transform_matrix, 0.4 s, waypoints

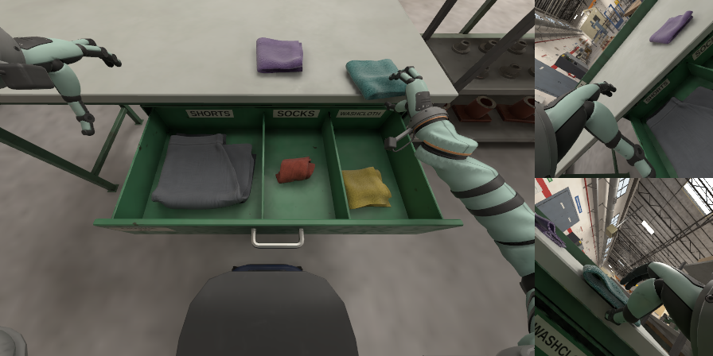R 647 -325 224, 81 8 -58, 58 6 82, 50, tips 12 8 104, 18 71 105, 3 71 105. L 491 266 336, 9 0 -100, -100 -2 -9, 81, tips 13 31 89, 18 -110 90, 3 -110 91. Base. Head 0 45. Camera 244 0 550, 42 0 -91, 0 -100 0
right matrix: -0.103 0.576 0.811 0.647 0.995 0.060 0.083 -0.325 -0.001 0.815 -0.579 0.224; gripper: 0.050; thumb: 0.012 0.008 0.104; index: 0.018 0.071 0.105; middle: 0.003 0.071 0.105
left matrix: 0.020 -0.995 0.093 0.491 -1.000 -0.020 0.001 0.266 0.001 -0.093 -0.996 0.336; gripper: 0.081; thumb: 0.013 0.031 0.089; index: 0.018 -0.110 0.090; middle: 0.003 -0.110 0.091
base: 0.000 0.000 0.000
head: -0.001 0.785

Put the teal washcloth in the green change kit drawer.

right matrix: -0.100 0.577 0.810 0.658 0.995 0.060 0.080 -0.326 -0.002 0.814 -0.581 0.212; middle: 0.003 0.072 0.105
left matrix: 0.019 -0.995 0.093 0.490 -1.000 -0.019 0.001 0.266 0.001 -0.093 -0.996 0.336; thumb: 0.012 0.032 0.089; middle: 0.004 -0.110 0.091
